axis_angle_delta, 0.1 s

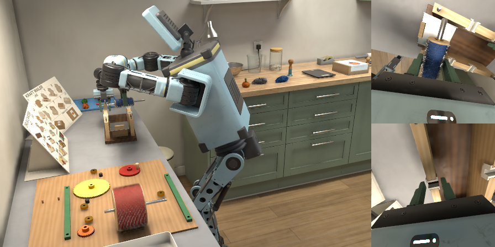R 628 -114 940, -1 1 -100, -91 -42 0, 38. L 455 11 1028, 0 0 -100, 53 -85 0, 49. Base. Camera -280 1784 1620, 21 -91 -36, -98 -21 -4

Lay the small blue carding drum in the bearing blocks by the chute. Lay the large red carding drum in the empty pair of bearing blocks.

right position: 0.1 -0.6 2.7; rotation: -0.13 -0.20 0.97 2.1; gripper: 2.9
left position: 1.3 -1.2 -0.1; rotation: 0.00 0.00 -1.00 1.0; gripper: 4.0
base: 0.0 0.0 0.0
